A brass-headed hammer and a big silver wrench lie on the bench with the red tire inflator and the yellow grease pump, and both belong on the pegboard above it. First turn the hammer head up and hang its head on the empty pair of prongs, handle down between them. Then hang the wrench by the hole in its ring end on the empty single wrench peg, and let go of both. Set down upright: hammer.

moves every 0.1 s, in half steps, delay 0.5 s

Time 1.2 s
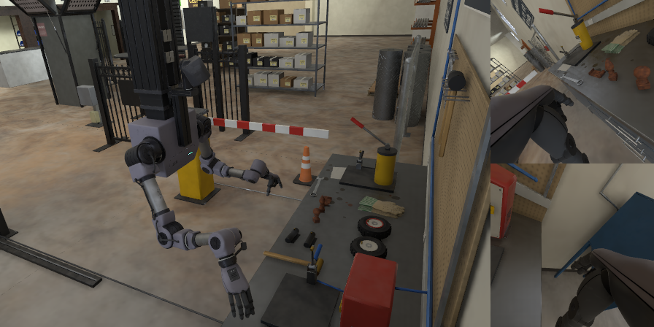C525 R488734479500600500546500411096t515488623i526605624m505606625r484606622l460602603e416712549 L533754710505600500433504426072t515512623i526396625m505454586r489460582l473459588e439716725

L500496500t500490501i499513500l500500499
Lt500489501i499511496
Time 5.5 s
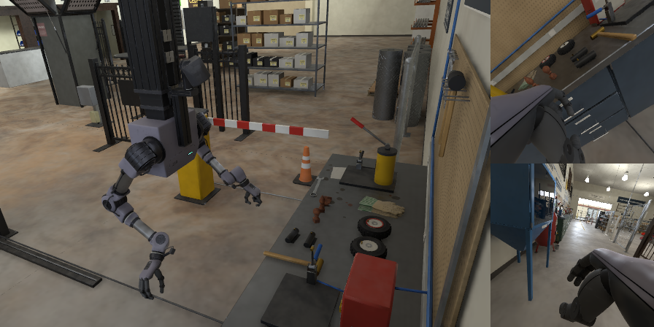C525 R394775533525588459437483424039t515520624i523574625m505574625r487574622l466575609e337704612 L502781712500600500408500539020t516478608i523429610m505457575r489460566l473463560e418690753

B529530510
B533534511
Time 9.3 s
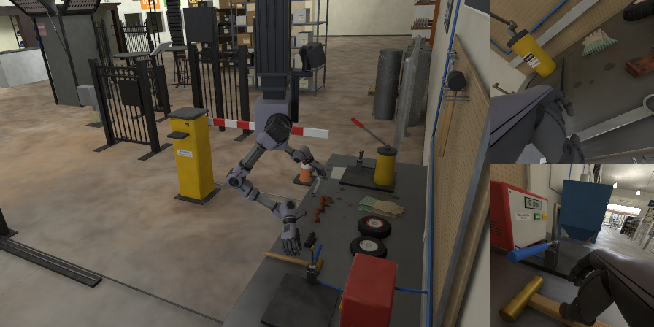C525 R555779597534588466457483412039t515520624i523574625m505574625r487574622l466575609e481707660 L616785797500600500401500517020t516478608i523429610m505457575r489460566l473463560e524694813

R504510498 L500510500
hold
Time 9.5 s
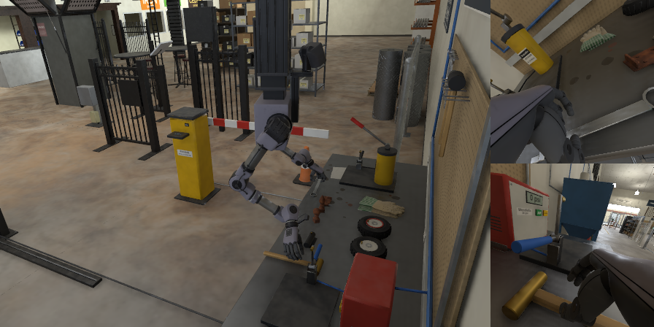C525 R558784595534588466456482412039t515520624i523574625m505574625r487574622l466575609e485710658 L616792797500600500401500517020t516478608i523429610m505457575r489460566l473463560e525699808

L498504500
Lt500500501i500499501
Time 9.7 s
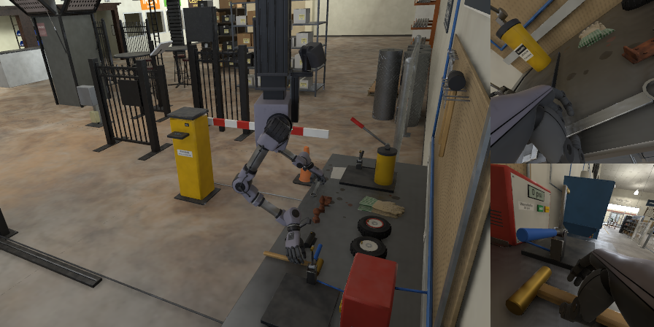C525 R560789594534588465456482412039t515520624i523574625m505574625r487574622l466575609e489712657 L616797797500600500401500517020t516478608i523429610m505457575r489460566l473463560e526702805

hold
hold
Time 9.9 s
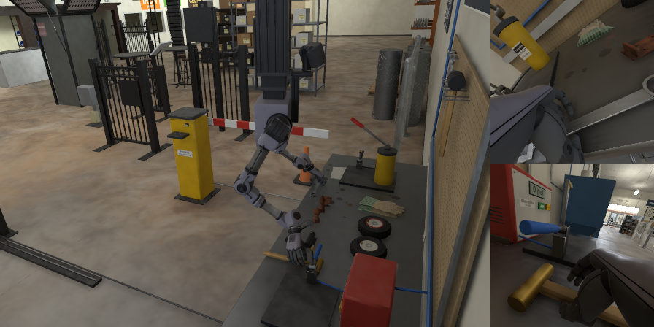C525 R561791594533588465455482412039t515520624i523574625m505574625r487574622l466575609e490713656 L617799797500600500401500517019t516478608i523429609m505457575r489460566l473463560e527704804

Li500499502
R498500500
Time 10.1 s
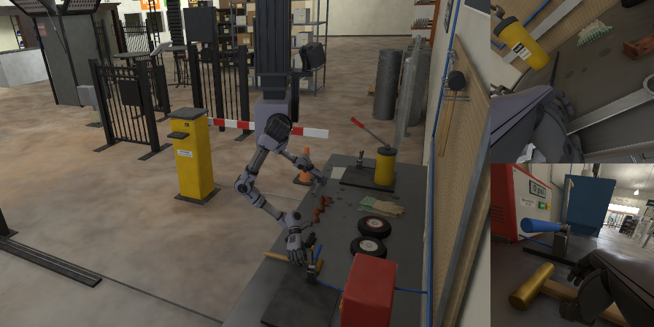C525 R561792594533588466456483412039t515520624i523574625m505574625r487574622l466575609e491714656 L617799797500600500401500517019t516477608i523430609m505457575r489460566l473463560e527704803

Lt499501501
Li500498502
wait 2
R500504498t500503500i500496500m500497500r500496500l501497500 Lt500497501i500503501
R500506498t500504500i500495500m500496500r500495500l501495500 L498504502t500495500i500505500
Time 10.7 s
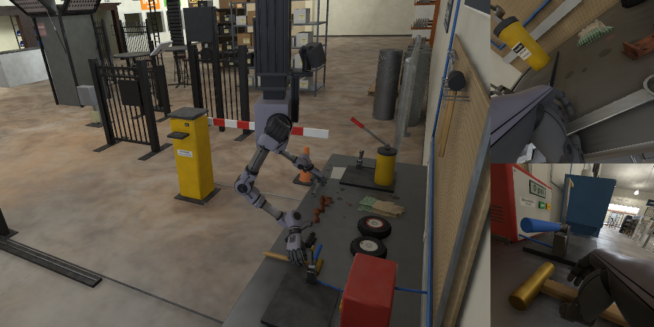C525 R561792594533588466456483412039t515520624i523574625m505574625r487574622l466575609e491714656 L617799797500600500401500517019t516478608i523430609m505457575r489460566l473463560e527704803

Ri500495500m500496500r500495500l501495500
Rt500503500i499495500m500496500r500495500l501495500 L496504500i500505500
R500500500t500503500i499495500m500496500r500495500l501495500 Li500504500
Ri499495500m500496500r500495500l501495500 L498502500i500504500
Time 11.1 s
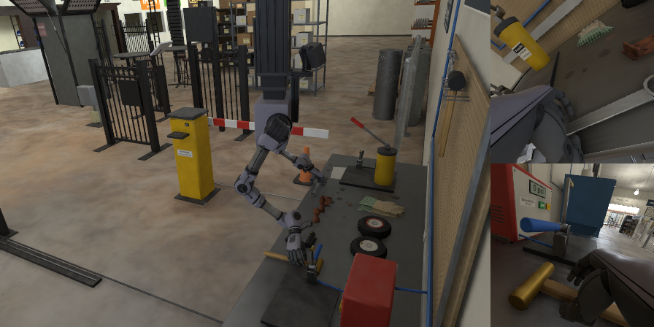C525 R561792594533588466456483412039t515520624i523574625m505574625r487574622l466575609e491714656 L617799797501600500401501517019t515478608i523430609m505457575r489460566l473463560e527704803

Rt500503500i499494499m500496500r500495500l501495500 Lt500498501i500504501
Rt500503500i499494499m500496500r500495500l501495500 Lt500497501i500504501
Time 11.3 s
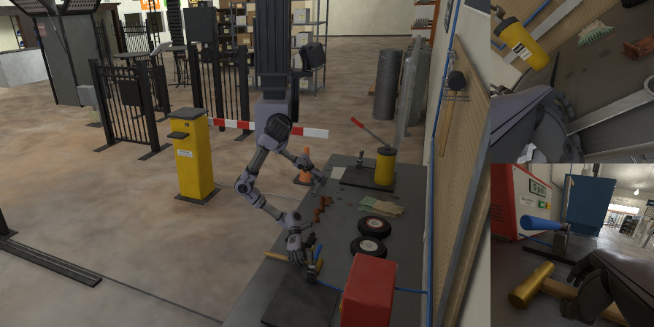C525 R561793594533588466456482412033t515523624i523570625m505571625r487570622l467571609e491714656 L617799797500600500401500517015t516475608i523434609m505457575r489460566l473463560e527704804

Rt500499500i500499500m500496500r500495500l501495500 Lt500496501i500504501
Rm500495500r501494500l501495500 Lt500499500i500501500
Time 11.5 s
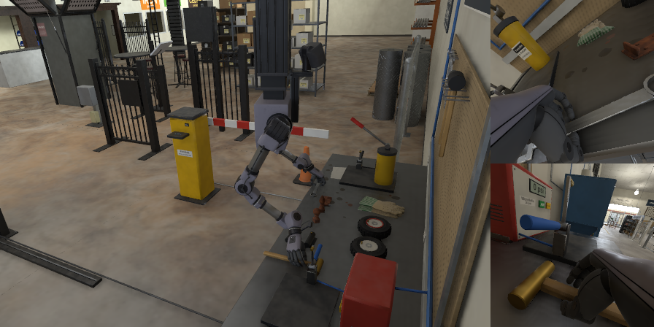C525 R561793594533588466456482412029t515524624i522567626m505569625r487568622l467569609e491714656 L617799797500600500401500517011t515473608i522436609m505457575r489460566l473463560e527704804

Rm500495500r500500499l500499500 Lt501497498i500503497m500500498r500500499l500500499
Rm500495500r500501499l500501500 Lt501493497i500506496m500500497r500500497l500500497
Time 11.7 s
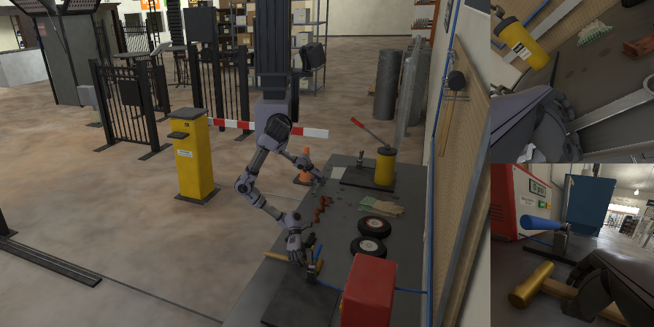C525 R561793594533588466456482412025t515526624i522564626m505566625r488565622l468565609e491714656 L617799797500600500401500517010t515472608i522439609m505457575r489460566l473463560e527704804

Rt500507499i500496499m500500499r500498499l500499500 Li499507496m500500497
Rt501519495i499490497m500497498r500498499 Lt501492498i499508497m500500497r500500497
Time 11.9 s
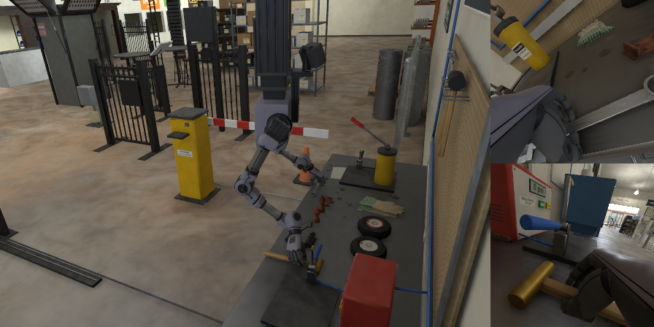C525 R561793594533588466456482412022t515526624i522563626m505564625r488562622l469562609e491714656 L617798797500600500401500517008t515472608i522440610m505457575r489460566l473463560e527704804

Rt503530490i499485494m500494496r500497499 L498498500m500500497r500500497l500500498
Rt503531489i499484494m500492496r500496499l500497499 L498494500m500500497l500500498
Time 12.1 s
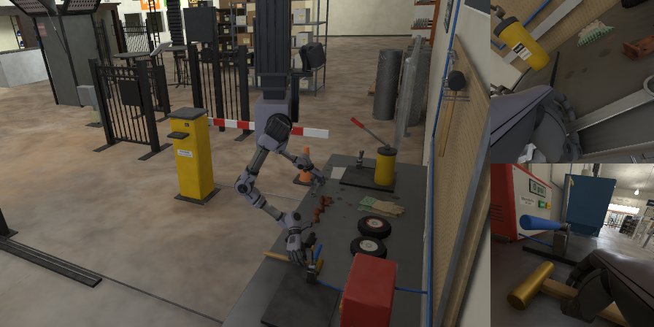C525 R561793594533588466456482412023t515524624i522563626m505562625r488560622l469560610e491714656 L617798797500600500401500517007t515471609i522440610m505457575r489460566l473463560e527704804

R498496500i499484494m500491496l500496499 L500488500m500500497r500500497l500500498
R498490500r500496499 L502478500m500500497r500500497l500500498
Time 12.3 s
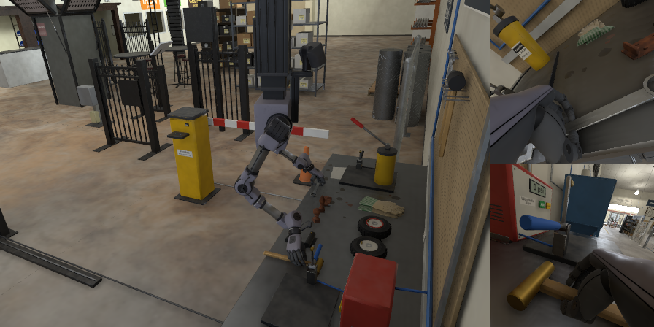C525 R561793594533588466456482412023t515524624i522563626m505561626r488561621l469561610e491714656 L617799797500600500401500517006t515470607i522441609m505457572r489460564l473463558e527704804

R494480502r500496498l500498499 L502464500t501491497i499509496m500500497l500499498
R486470506m500492497 L500456500t502490496m500500497r500499497l500499498
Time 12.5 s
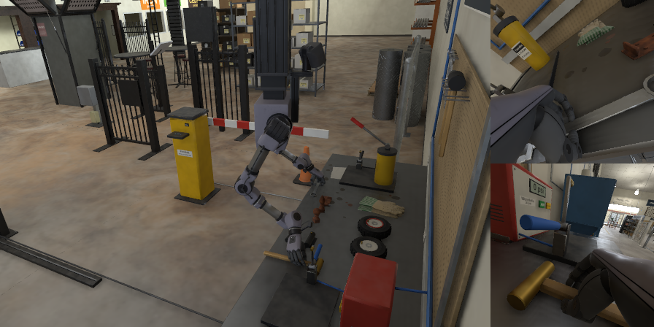C525 R561793594533588466456482412020t515527624i522562625m505561625r488560621l469560610e491714656 L617799797500600500401500516006t515470608i522441609m505456571r489460563l473463557e527704804

R468462516 L500458500
R456458522t504531488r500497499l499500500 L500470500t502489495m500499497l500499498
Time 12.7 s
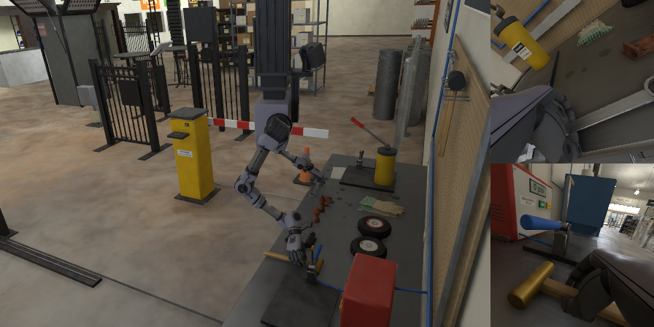C525 R561793594533588466456483412019t515527624i522561625m505561625r488560622l469560610e491714656 L616798797500600500401500516006t515470608i522441610m505456569r489460561l473463555e526704804

R458458520 L500484498r500499499
R470468514
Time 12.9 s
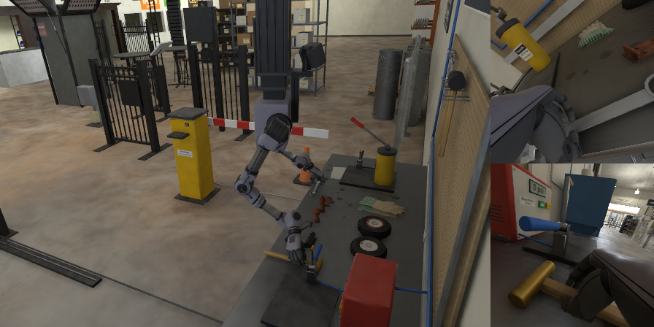C525 R561792594534588466456483412019t515527624i522561625m505560625r488560621l469559609e491714656 L616795797500600500401500516005t515470609i522443609m505456567r489460559l473463554e526702805

R484482506
Lr500499499l500499499
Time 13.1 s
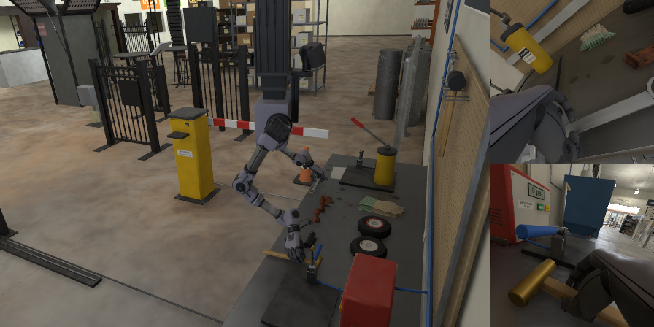C525 R559788595534588466456483412019t515527624i522561625m505560625r488559621l469559609e488712657 L616790797500600500401500517005t515470609i522444609m505456565r488459557l473462553e525699809

hold
hold
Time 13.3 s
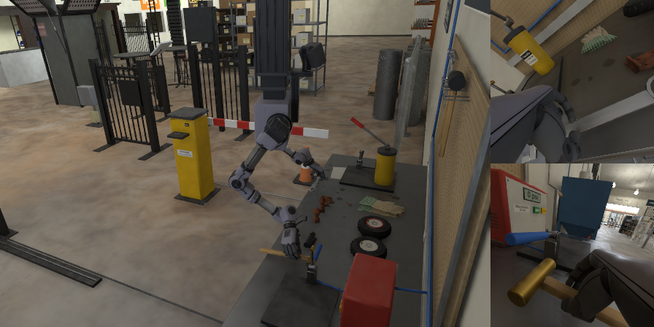C525 R553784598533588466456483412019t515527624i522561625m505560625r488559621l469559609e484709659 L616788797500600500401500517005t515470610i522444609m505456564r488459557l473461552e525697811

hold
hold
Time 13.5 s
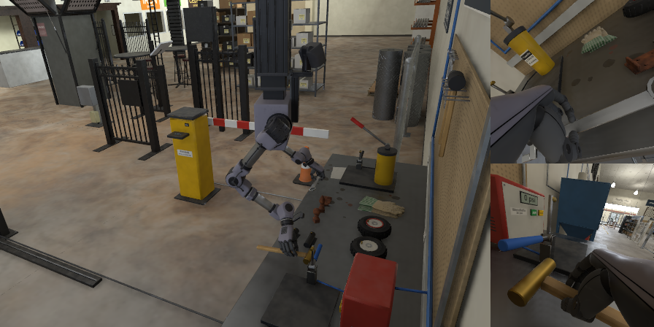C525 R551781599534588466455483412019t515527624i522561625m505560625r488560621l469560609e480706661 L616788797500600500401500517005t515470610i522444609m505455563r488458556l473461551e525696811

R500498500
hold
Lt503489494i500506498
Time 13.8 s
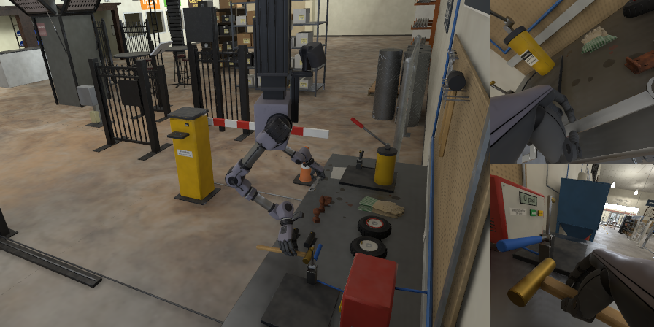C525 R551781599534588465455482412019t515527624i522561625m505560625r488560621l469560609e479705661 L616788797500600500401500517005t515470610i522444609m505455563r488457555l472460550e525696811

hold
Rl499500500
L502498500500498500500
R496488502 L508494496
R490478506500502498500 L518486488496496498500
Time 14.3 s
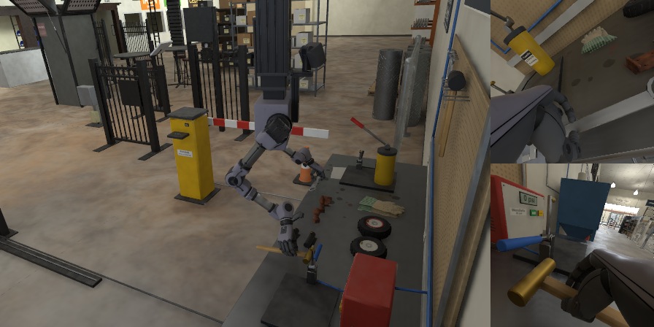C525 R551781599534588465455482412019t515527624i522561625m505560625r488560621l469560609e480705661 L616788797500600500401500517005t515470610i522444609m505455563r488457555l472460550e525696811

R482458510498504496500 L536476476492494496500
R480440510494504494500 L552466468488490494500
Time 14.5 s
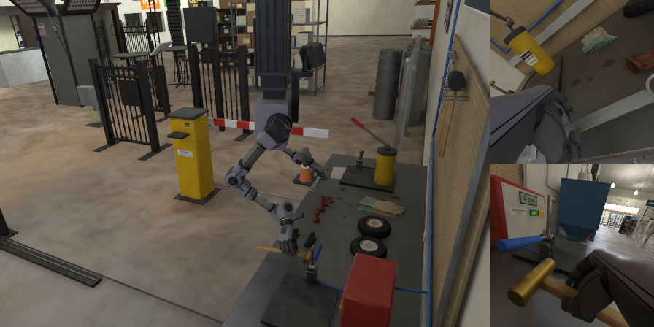C525 R551781599534588465455482412019t515527624i522561625m505560625r488560621l469560609e480705661 L616788797500600500401500517005t515470609i522443610m505455563r488457555l472460550e525696811

R488422506492502490500i499485495l499500500 L564454459486488494500
R500410500490502486500l499500500 L572446453482486492500
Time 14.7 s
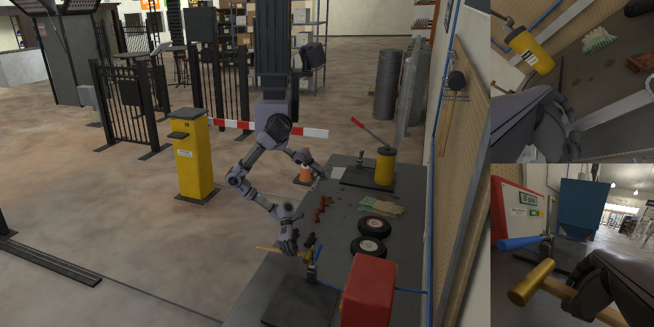C525 R551781599534588465456482412019t515527624i522561625m505560625r488560621l469560609e480705661 L617788797500600500401500516006t515470609i522443610m505455563r488457555l472460550e525696811

R518408492490502482500l499500500 L574442451482486490500
R536412484488502482500 L574440453482486490500
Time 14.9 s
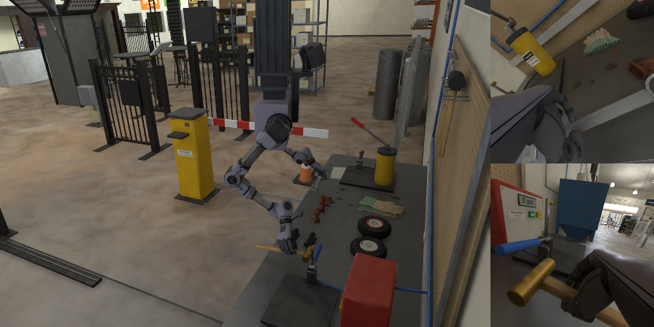C525 R549779600534587465454483413019t515527624i522561625m505560625r488560621l469560609e478704662 L619786795501600498401501514006t515470609i522443610m505455563r488457555l472460550e525697811

R550416478488502482500 L572440453482486492500
R558422475488500482500 L570438455480486492500
